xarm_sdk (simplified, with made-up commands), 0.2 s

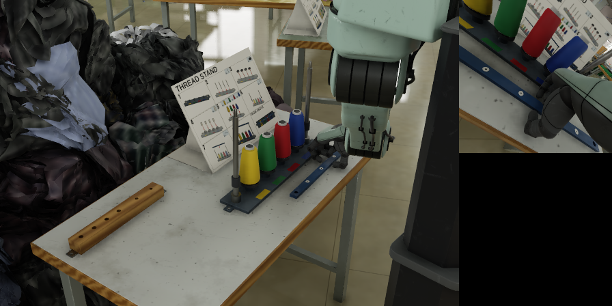R 474 -529 758, 1 0 -100, 99 14 1, 21, tips 22 28 129, 23 84 130, 8 52 90, -13 49 80. Camera -336 761 1695, 60 -62 -51, -72 -69 -1
arm.set_servo_cartesian([473.6, -529.2, 758.4, 179.6, 0.1, 98.2])
arm.set_gripper_position(155)
arm.move_thumb(22.4, 28.2, 128.7)
arm.move_index(22.7, 84.3, 130.2)
arm.move_middle(8.0, 52.4, 89.6)
arm.move_ring(-13.5, 48.5, 79.8)

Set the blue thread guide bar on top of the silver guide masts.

arm.set_servo_cartesian([473.6, -529.1, 758.4, 179.6, 0.2, 98.2])
arm.set_gripper_position(113)
arm.move_thumb(22.4, 33.2, 128.7)
arm.move_index(23.6, 79.3, 130.2)
arm.move_middle(8.2, 52.4, 90.1)
arm.move_ring(-13.5, 48.3, 80.4)
